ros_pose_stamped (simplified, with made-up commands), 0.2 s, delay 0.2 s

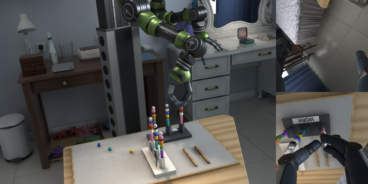R 627 -189 170, 0 0 -100, 38 93 0, 2, tips 0 -11 145, 12 6 146, -12 9 146. L 438 224 246, 65 0 -76, -75 6 -65, 126, tips 0 75 145, 12 -74 147, -12 -74 147. Base. Camera 1452 -957 670, -77 52 -37, 59 81 -9
right_pose: {position: {x: 0.6267, y: -0.1892, z: 0.1699}, orientation: {x: -0.192, y: -0.981, z: 0.002, w: 0.001}}
right_gripper: {position: 0.0017}
right_thumb: {thumb_x: 0.0000, thumb_y: -0.0114, thumb_z: 0.1448}
right_index: {index_x: 0.0115, index_y: 0.0062, index_z: 0.1456}
right_middle: {middle_x: -0.0115, middle_y: 0.0086, middle_z: 0.1465}
left_pose: {position: {x: 0.4379, y: 0.2243, z: 0.2460}, orientation: {x: -0.643, y: 0.681, z: -0.241, w: 0.253}}
left_gripper: {position: 0.1261}
left_thumb: {thumb_x: 0.0000, thumb_y: 0.0752, thumb_z: 0.1454}
left_index: {index_x: 0.0115, index_y: -0.0741, index_z: 0.1465}
left_middle: {middle_x: -0.0115, middle_y: -0.0741, middle_z: 0.1465}
base: {forward: 0.0000, left: 0.0000, turn_left: 0.000}

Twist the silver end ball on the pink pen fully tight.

right_pose: {position: {x: 0.6250, y: -0.1925, z: 0.1690}, orientation: {x: -0.203, y: -0.979, z: 0.002, w: 0.001}}
right_gripper: {position: 0.0254}
right_thumb: {thumb_x: 0.0000, thumb_y: -0.0211, thumb_z: 0.1454}
right_index: {index_x: 0.0115, index_y: 0.0213, index_z: 0.1466}
right_middle: {middle_x: -0.0115, middle_y: 0.0203, middle_z: 0.1464}
left_pose: {position: {x: 0.4379, y: 0.2244, z: 0.2460}, orientation: {x: -0.643, y: 0.681, z: -0.241, w: 0.252}}
